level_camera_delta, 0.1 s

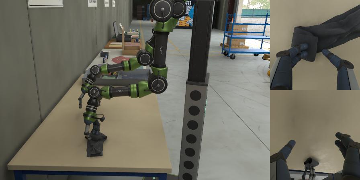R -300 644 1553, 10 97 -21, 90 0 43, 110, tips 0 -64 145, 12 63 147, -12 63 147. L -228 688 1220, 4 100 8, -40 9 -91, 39, tips 0 28 146, 12 -27 147, -12 -27 146. Base. Camera 1556, 1 32 95, 100 -2 0

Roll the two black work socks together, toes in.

R500500500500500500501t500499500i500500500m500500500 L500499500500500500502t500502500i500498500m500498500 B500500500
